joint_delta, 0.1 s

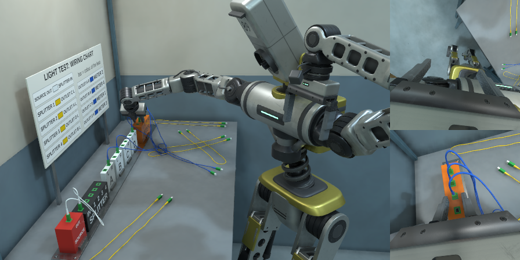R joints 26 87 -39 57 55 -84 103, 224 -789 108, -39 -51 -77, -80 61 0, 30. L joints 152 57 -82 135 -27 100 -92, 158 176 387, 8 -5 -100, -1 -100 5, 110. Torso joints 448. Base. Camera 792 742 726, -46 -80 -39, -86 51 -3

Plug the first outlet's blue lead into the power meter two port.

R508505506518496479504500 L500501500501500500500500 B500500500
